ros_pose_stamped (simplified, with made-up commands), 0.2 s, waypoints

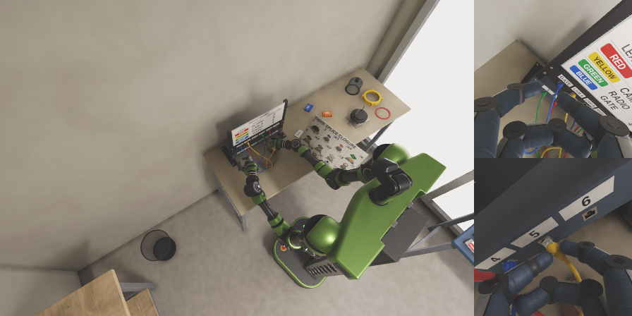R 728 -239 917, 74 -9 -67, -45 -81 -38, 0, tips 0 -9 144, 12 16 145, -12 -22 98. L 660 95 1151, 81 -21 -55, 14 -83 53, 0, tips 0 13 146, 12 -21 146, -12 22 97. Base. Camera 146 537 2552, 35 -27 -89, -68 -73 -5
right_pose: {position: {x: 0.7284, y: -0.2391, z: 0.9166}, orientation: {x: -0.864, y: 0.298, z: -0.397, w: 0.084}}
right_gripper: {position: 0.0000}
right_thumb: {thumb_x: 0.0000, thumb_y: -0.0087, thumb_z: 0.1435}
right_index: {index_x: 0.0115, index_y: 0.0162, index_z: 0.1448}
right_middle: {middle_x: -0.0115, middle_y: -0.0217, middle_z: 0.0976}
left_pose: {position: {x: 0.6603, y: 0.0952, z: 1.1513}, orientation: {x: 0.858, y: 0.190, z: 0.424, w: 0.218}}
left_gripper: {position: 0.0000}
left_thumb: {thumb_x: 0.0000, thumb_y: 0.0128, thumb_z: 0.1457}
left_index: {index_x: 0.0115, index_y: -0.0213, index_z: 0.1464}
left_middle: {middle_x: -0.0115, middle_y: 0.0216, middle_z: 0.0972}
base: {forward: 0.0000, left: 0.0000, turn_left: 0.000}

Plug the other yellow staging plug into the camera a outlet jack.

right_pose: {position: {x: 0.7304, y: -0.2389, z: 0.9176}, orientation: {x: -0.856, y: 0.330, z: -0.392, w: 0.069}}
right_thumb: {thumb_x: 0.0000, thumb_y: -0.0045, thumb_z: 0.1419}
right_index: {index_x: 0.0115, index_y: 0.0089, index_z: 0.1420}
right_middle: {middle_x: -0.0115, middle_y: -0.0220, middle_z: 0.0968}
left_pose: {position: {x: 0.6604, y: 0.0951, z: 1.1513}, orientation: {x: 0.859, y: 0.190, z: 0.423, w: 0.217}}
left_thumb: {thumb_x: 0.0000, thumb_y: 0.0127, thumb_z: 0.1456}
left_index: {index_x: 0.0115, index_y: -0.0218, index_z: 0.1462}
left_middle: {middle_x: -0.0115, middle_y: 0.0216, middle_z: 0.0970}
base: {forward: 0.0001, left: 0.0000, turn_left: 0.000}
